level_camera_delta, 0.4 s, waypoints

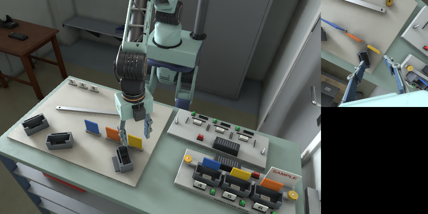R -54 611 487, 0 100 1, 90 -1 43, 66. Base. Camera 1616, 3 70 72, 100 -5 0

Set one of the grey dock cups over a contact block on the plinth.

R460544472499509501500 B500500500
